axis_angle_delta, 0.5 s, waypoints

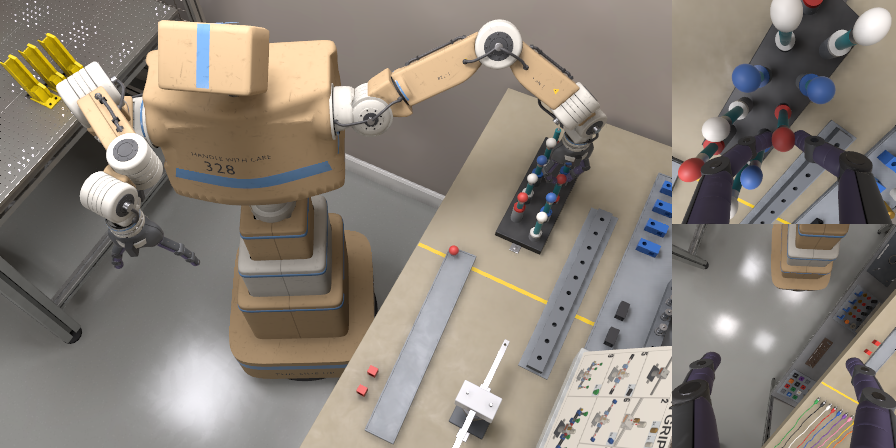R 388 -131 1257, 0 0 -100, 0 100 0, 126, tips 0 -74 146, 0 74 147. L 59 733 974, 0 0 -100, -13 99 0, 17, tips 0 17 145, 0 -17 146. Base. Camera 947 307 2365, -49 -7 -87, 0 100 -8

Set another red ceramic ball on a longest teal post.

right position: 0.0 0.0 0.0; index: 0.0 0.0 0.0
left position: -0.1 0.0 0.1; rotation: 0.64 0.76 0.10 0.1; gripper: 2.1; thumb: 0.0 0.3 0.0; index: 0.0 -0.3 0.0
